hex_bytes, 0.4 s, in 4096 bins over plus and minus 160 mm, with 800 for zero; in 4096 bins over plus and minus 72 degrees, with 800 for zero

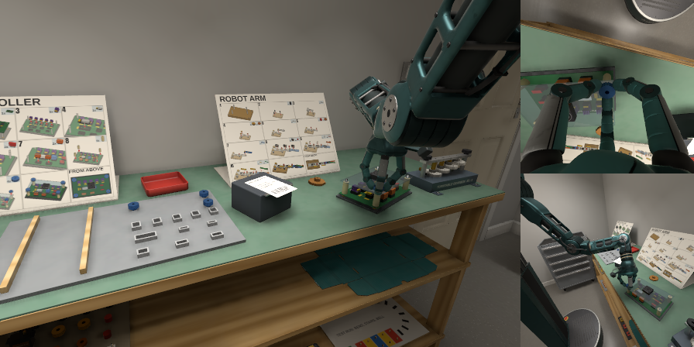R 318 293 683, 1 100 0, -99 1 -11, 21, tips 0 -19 152, 16 9 152, -16 9 152. Base. Camera 365, 1 36 93, 100 -3 0

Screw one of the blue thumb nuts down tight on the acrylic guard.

8008008007F37FC7DBD8080078B82889185C84177C85C842800800800
